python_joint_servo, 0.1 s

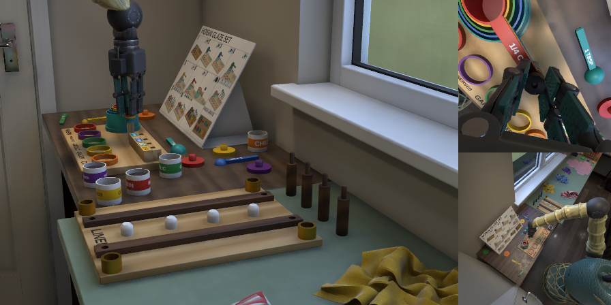R joints 151 3 5 113 -9 -39 156, 677 -195 107, 0 0 -100, 56 -83 0, 24. Torso joints 503. Base. Camera 90 -1734 497, 47 83 -30, 87 -50 0
arm.servo_j([2.643, 0.056, 0.094, 1.975, -0.150, -0.675, 2.723])
arm.gripper.move(0.024)
torso.move(0.503)
base.move(0.000, 0.000, 0.000)

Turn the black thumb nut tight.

arm.servo_j([2.644, 0.053, 0.097, 1.977, -0.151, -0.677, 2.721])
arm.gripper.move(0.015)
base.move(0.000, 0.000, 0.001)
